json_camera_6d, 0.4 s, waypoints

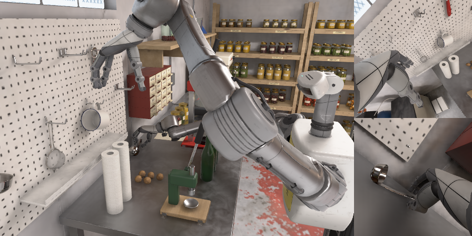R -221 150 1586, -45 82 36, -88 -46 -4, 27, tips 15 29 133, 25 73 135, 6 73 135, -11 73 131. L -146 -90 721, 0 94 34, 96 10 -26, 104, tips 9 10 133, 25 -112 135, 7 -113 135, -11 -113 131. Camera 710, 1 -94 -34
{"right": {"position": [-0.221, 0.150, 1.586], "rotation": [-0.137, 0.337, -0.931, -0.885, -0.464, -0.038], "gripper": 0.027, "thumb": [0.015, 0.029, 0.133], "index": [0.025, 0.073, 0.135], "middle": [0.006, 0.073, 0.135], "ring": [-0.011, 0.073, 0.131]}, "left": {"position": [-0.146, -0.090, 0.721], "rotation": [0.279, -0.327, 0.903, 0.960, 0.099, -0.260], "gripper": 0.104, "thumb": [0.009, 0.010, 0.133], "index": [0.025, -0.112, 0.135], "middle": [0.007, -0.113, 0.135], "ring": [-0.011, -0.113, 0.131]}}

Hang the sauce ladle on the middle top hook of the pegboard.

{"right": {"position": [-0.228, 0.153, 1.590], "rotation": [-0.146, 0.337, -0.930, -0.888, -0.459, -0.027], "gripper": 0.028, "thumb": [0.015, 0.028, 0.134], "index": [0.025, 0.072, 0.135], "middle": [0.006, 0.073, 0.135], "ring": [-0.011, 0.073, 0.131]}, "left": {"position": [-0.146, -0.090, 0.720], "rotation": [0.278, -0.328, 0.903, 0.960, 0.099, -0.260], "gripper": 0.104, "thumb": [0.009, 0.010, 0.133], "index": [0.025, -0.112, 0.135], "middle": [0.007, -0.113, 0.135], "ring": [-0.011, -0.113, 0.131]}}
